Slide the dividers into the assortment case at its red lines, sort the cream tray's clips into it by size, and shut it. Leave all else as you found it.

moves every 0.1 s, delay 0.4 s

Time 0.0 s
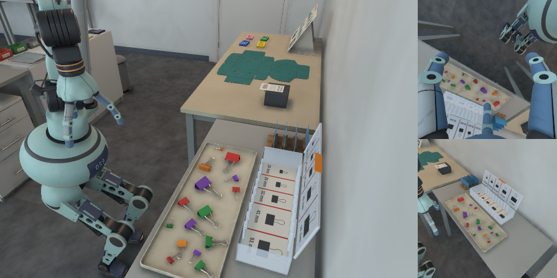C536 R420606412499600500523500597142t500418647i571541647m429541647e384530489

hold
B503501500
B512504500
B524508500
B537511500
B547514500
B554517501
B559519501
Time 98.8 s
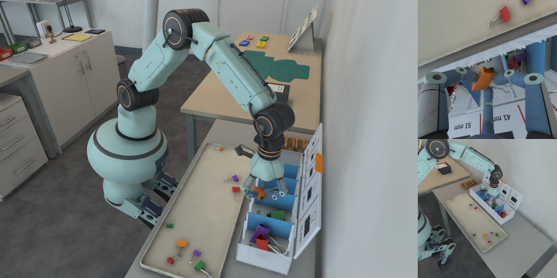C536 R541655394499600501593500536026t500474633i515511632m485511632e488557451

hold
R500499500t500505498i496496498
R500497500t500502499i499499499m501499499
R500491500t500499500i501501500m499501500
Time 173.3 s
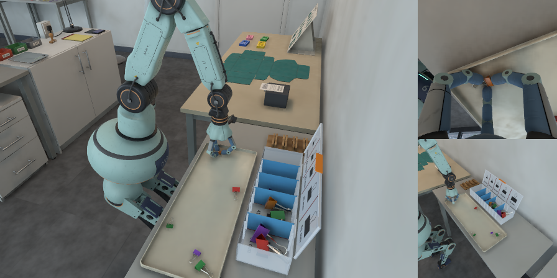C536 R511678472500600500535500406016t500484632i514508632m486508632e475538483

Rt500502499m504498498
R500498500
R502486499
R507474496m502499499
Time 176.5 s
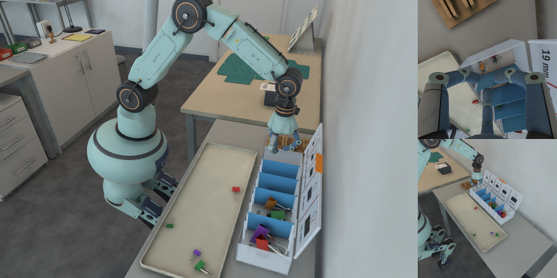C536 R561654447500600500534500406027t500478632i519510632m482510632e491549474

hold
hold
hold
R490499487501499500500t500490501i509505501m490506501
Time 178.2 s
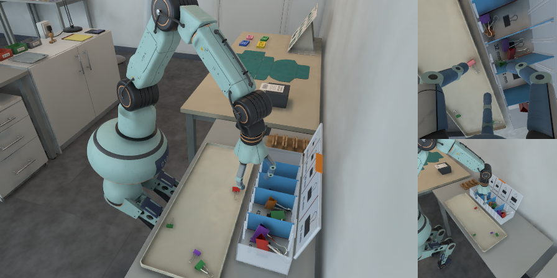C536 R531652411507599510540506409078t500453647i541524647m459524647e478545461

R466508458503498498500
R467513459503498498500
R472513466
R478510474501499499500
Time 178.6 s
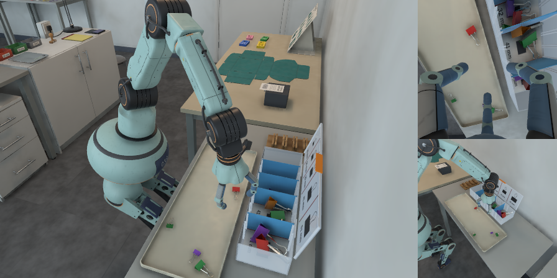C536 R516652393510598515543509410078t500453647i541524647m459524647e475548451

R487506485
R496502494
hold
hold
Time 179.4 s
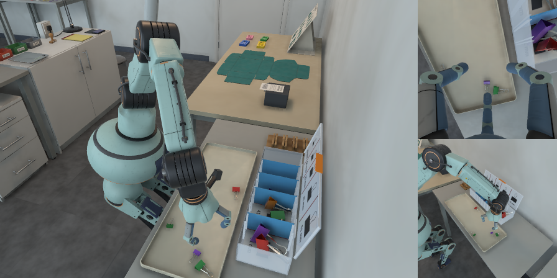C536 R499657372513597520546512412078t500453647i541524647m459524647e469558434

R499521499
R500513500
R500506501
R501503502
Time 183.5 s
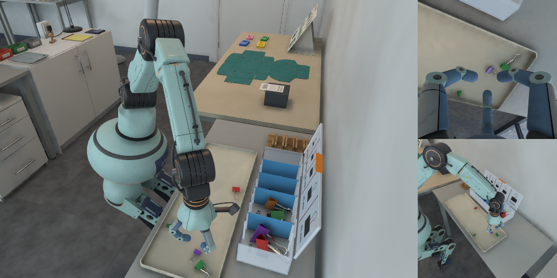C536 R494665366500600500454500411037t500473633i523513632m477513632e472558436

R511495496500503490500
Ri502501501
hold
hold
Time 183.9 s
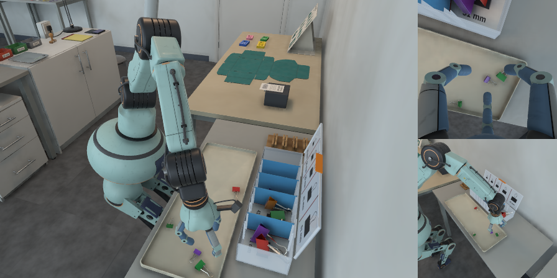C536 R501662364518598500449509414071t500456645i538522645m462522645e470557435

R500510500
R500519500
R500522500
R500518500
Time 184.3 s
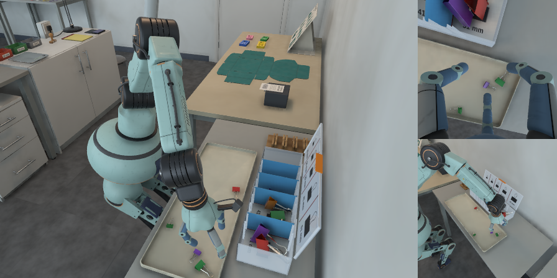C536 R503661363524597499448512415079t500453647i541524646m459524646e469557435

R500512500
R500507500
R501503502m500500501
R503503504m499500501
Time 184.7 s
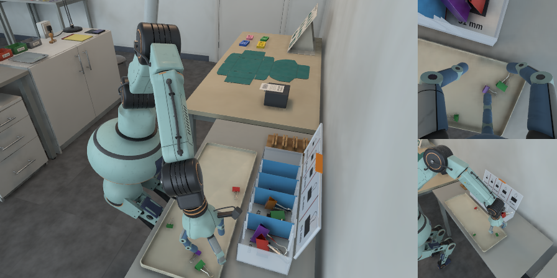C536 R503669363524597499448513415079t500453647i541524646m459524646e470559433

R505503507
R506503509
R506503508m498496502
R504502506m498495502
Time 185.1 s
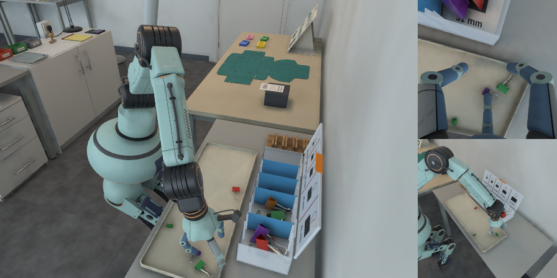C536 R503671363524597499448512415078t500453647i541524646m460525646e470560432

R502496503
R500491500m499493501
R499492498m499496500
Rm500500499
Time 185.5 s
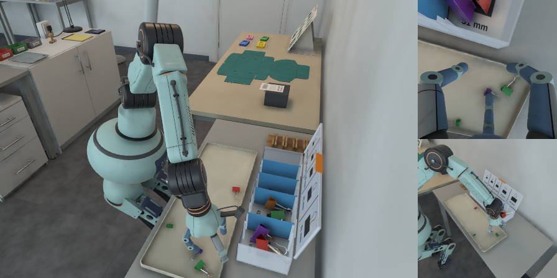C536 R505670366523597499449511415080t500453647i541524646m460529646e471559434

hold
hold
R499489501t500509494i490494490m511495489
R496480501500500501500t500512490m511495490
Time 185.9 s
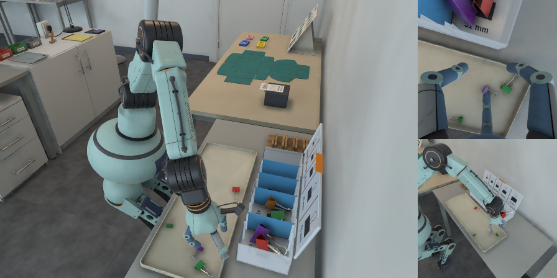C536 R505668366524597499448512415078t500453647i541524646m458522647e471558435

R490486501500498507500t500512489i488493488m512493488
R484497501500495513500t500511492i491495494m509495494
R480506501500494516500t500508495i496498496m503498496
R479508501500494515500i497499499m502499499
R486505501500496510500t500501501i498499499m502499499
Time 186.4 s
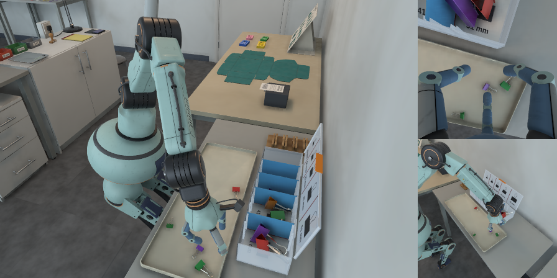C536 R504664366524597499448512415060t500461641i532519639m468519639e470556436

Rt500494505i495497498m506497498
Rt500496502i499499500m502499500
Rt500503498
Rt500505496
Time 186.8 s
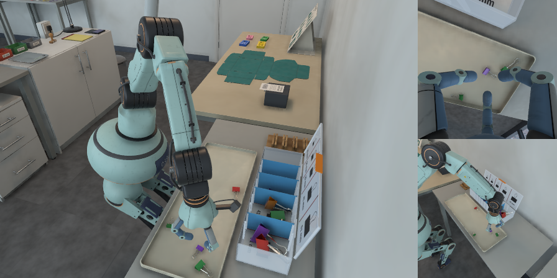C536 R495664366503600500454502411041t500472633i525515632m475515633e471557436

hold
hold
R500518499500501500500t500505500i496498500m504497500
R499534499500502500500
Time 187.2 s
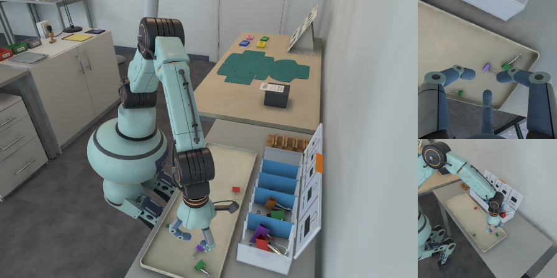C536 R494665367500600500455500411039t500469635i523513632m478513632e472557436

R499532499t500504500i496498500m504497500
R499521500499501500500t500503500i496498500m504498500
R500512501t500503500i496498500m504498500
R500507501t500503500i496498500m504498500
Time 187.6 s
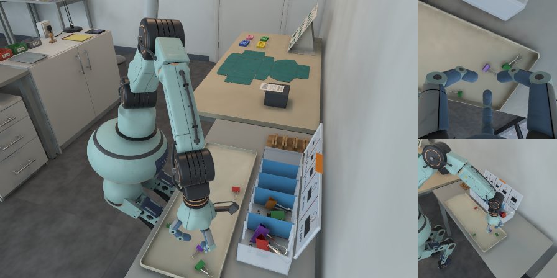C536 R494668367500600500454500411036t500474633i523513632m478513633e472558435

Rt500504500i496497500m504498500
Ri496497500m504498500
Rt500504500i496497500m504497500
Rt500504500i496498500m504497500
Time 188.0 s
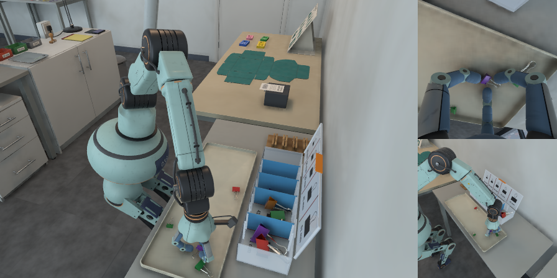C536 R494678366500600500453500412024t500479633i517510632m483510633e474563432

Rt500504500i496498500m504498500
Rt500500499i499499499m501500499
R500503499t500502498i497498497m503498497
hold
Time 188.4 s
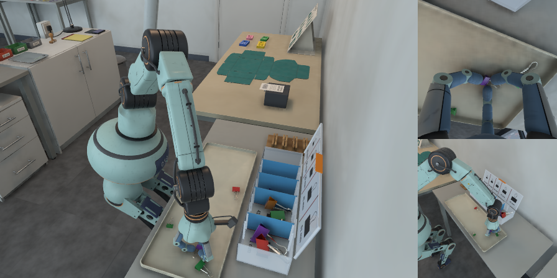C536 R494678367500600500453500412016t500483632i513507632m487508632e474563432

R500499500i498498499m502498499
R502487504500499500500
R505475510500497500500
R513476526500493500500
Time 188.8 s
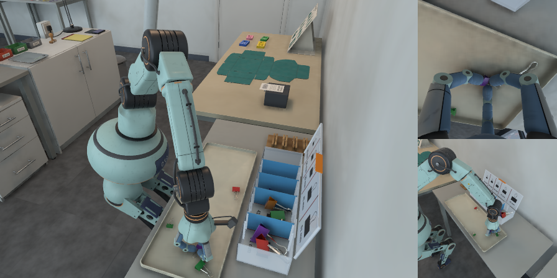C536 R494678366500600500453500412012t500483632i510507631m489507631e474563432

R521484541500489500500
R524489546500487500500
R525490548501486500500
R524490548501486500500
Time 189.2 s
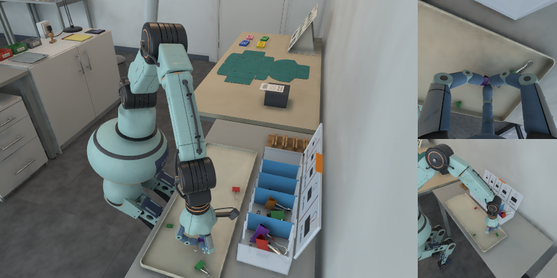C536 R495672370500600500456500410011t500484632i510507632m490507631e473559435

R524490547501487500500
R524490548501487500500
R524491549501487500500
R524491549500487500500
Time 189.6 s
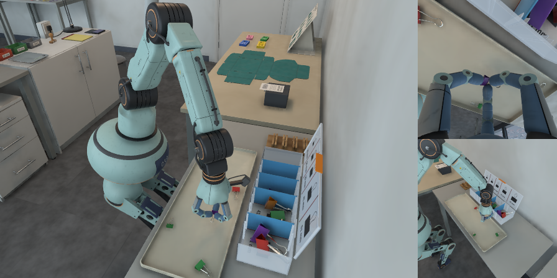C536 R506667390500600500474500403011t500483632i510506632m490507631e476550448

R524490547501487500500i499497499m500498500
R524490547501487500500
R525491547501487500500
R527491548501486500500
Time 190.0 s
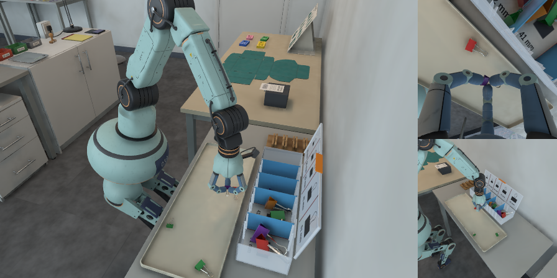C536 R518662414500600499497499400011t500483632i510506632m490507631e476543464

R529492544501486500500
R537494535501486500500
R545497525501486500500
R550500518501487499500
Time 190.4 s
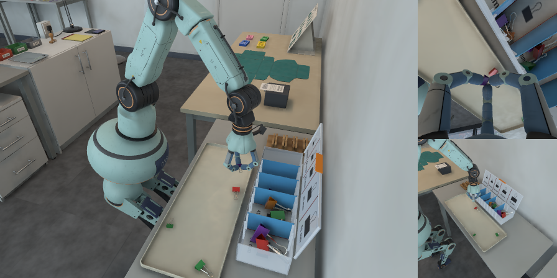C536 R527659431500600499514499401011t500483632i511506632m490506632e476540472

R550502514501487499500
R536509509500491499500
R521516505500495499500
R508512502
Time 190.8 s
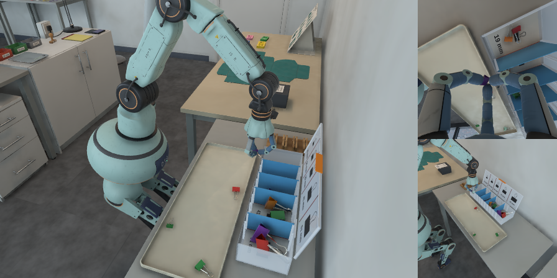C536 R547656446500600500537500407011t500483632i511506632m490506632e484544476

R502505500
hold
R500500500500500500500
hold
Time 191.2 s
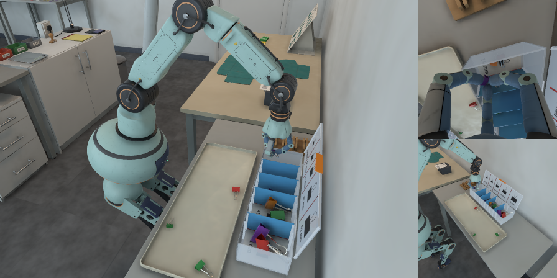C536 R558661449500600500546500411011t500483632i511506632m490506632e491549475

Rt500502499i499498499
R500499499t500501500i500499500m500499500
R500496499t500499500i501501500m499501500
R500490500t500497500i503502500m497502500
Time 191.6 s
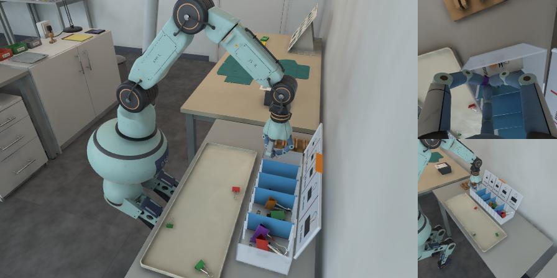C536 R558661449500600500546500411011t500483632i511506632m490506632e492550474

R500484500t500495500i505503500m495503500
R499484500t500494500i508504500m492504500
R500489500t500497500m494503501
Rm496502501
hold
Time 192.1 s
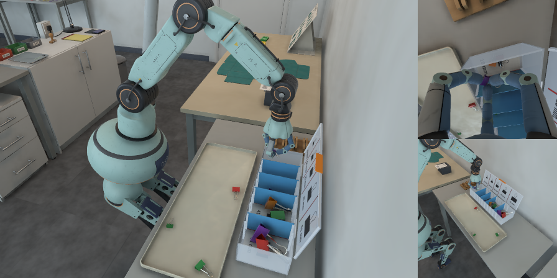C536 R558658449500600500546500411015t500481632i512507632m488507632e490548475

R500500500
hold
hold
R491499486500496501500t500492500i507504500m492504500
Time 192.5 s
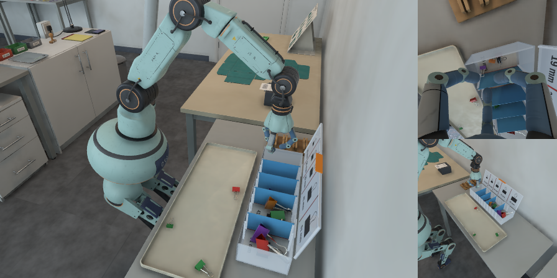C536 R558654449500600500546500411028t500477633i519511632m482511632e489547475

R482499470499492502500t500488505i517510512m482510512
R475499459499490502500t500480513i520512514m479512514
R472499455498489503500t500483513
R472499454498488503500t500489507
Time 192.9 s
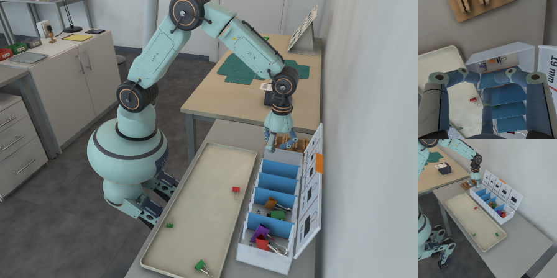C536 R558654449500600500546500411029t500477633i519511632m481511632e489547475

R471499453498488503500
R471499454498489503500
R471498452498488504500t500499500
R472498453498488504500
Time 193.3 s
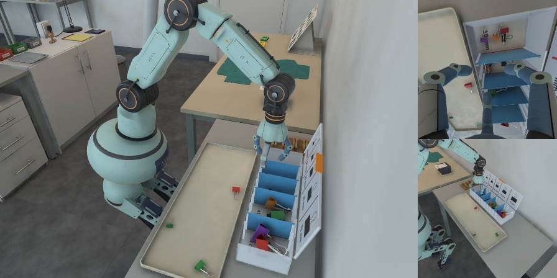C536 R548653433497600498558500418072t500457644i539522646m461522646e486547471

R471499453498488503500
R471499454498488503500
R471498452498488503500
R471499452498488503500
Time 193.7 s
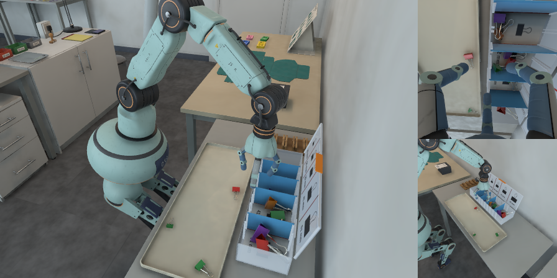C536 R535653412493600496572502430078t500453646i540523646m459523647e483547464

R471499453497488503500
R470499453497488503500
R471499454498489503500
R471501453498488504500
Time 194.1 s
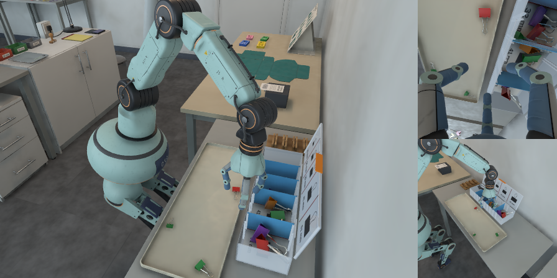C536 R523652392490599493583504444078t500453647i540523646m459523647e481549456

R472504454498488504500
R472509454497488503500
R472513456497489503500
R476514461498490503500
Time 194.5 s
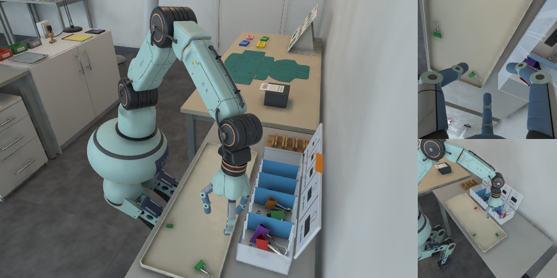C536 R510652371488599488591507460078t500453647i540523646m459523647e478553446

R481511469498492502500
R489507482499495501500
hold
R500500500499500500500
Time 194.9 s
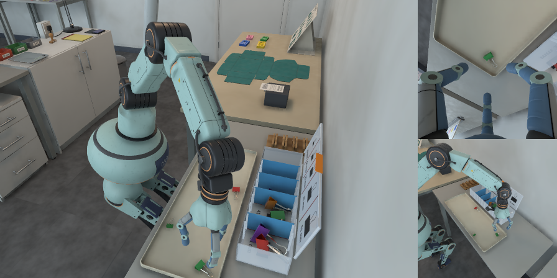C536 R497655351485598484597511477078t500453647i540523646m459523647e475560435

hold
hold
hold
R500517501
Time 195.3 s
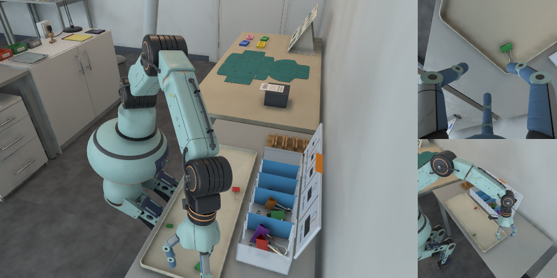C536 R492658343485597482598512484078t500453647i540523646m459523647e474565429

R500533501
R501532501
R501523501
R500512501
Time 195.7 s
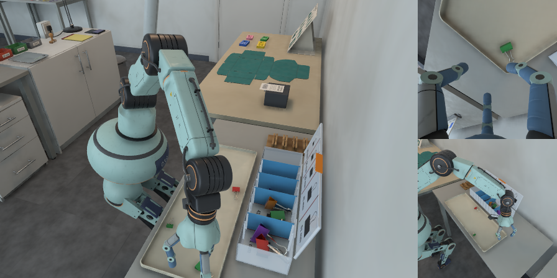C536 R492659343485597481598512484078t500453647i540523646m459523647e474565430

R500507500
R501504502
R502503504i503502501
R504502506
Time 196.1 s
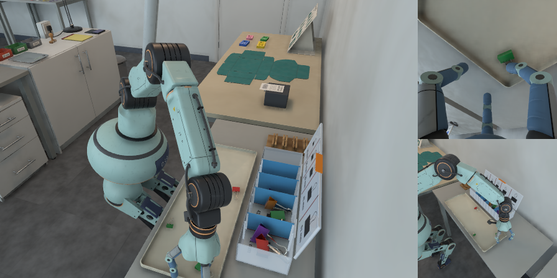C536 R492671343485597481598512484078t500453647i540523646m459523647e476569427

R506502507i507503501
R506502507i509504501
R504501505i510505501
R501495502i510506502
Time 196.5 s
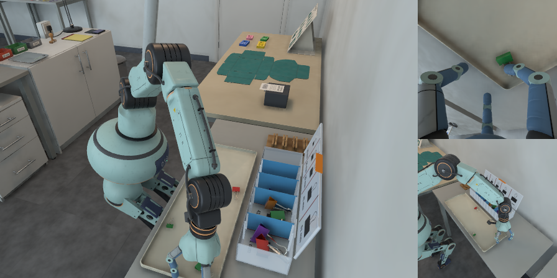C536 R493672344485597481598512484075t500453647i536521646m459523647e476569427

R499490499i511506501
R499491499i506504501
Ri498499500
Ri495497499
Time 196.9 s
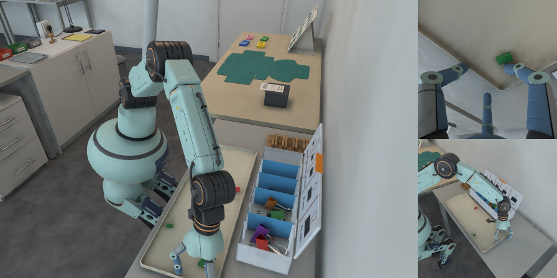C536 R494671346485597481598512484076t500453647i538522646m459523647e477569428

hold
R500498500t500505498i497498500m505497497
R500489500t500511492i490494491m510494490
R501482501500501500500t500512489i490494491m511494488
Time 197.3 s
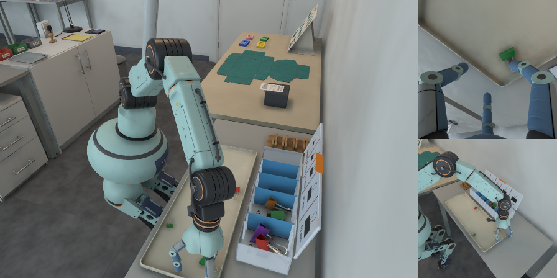C536 R494669346485597481598512484081t500453647i545526647m459523647e476567429

R502485504502505498500t500512489i488493488m510494490
R503493507504510496500t500507496i499499501m501500501
R503501509505513494500t500500502i498499502m502499502
R504505511505514493500t500496501i497499496m502499497
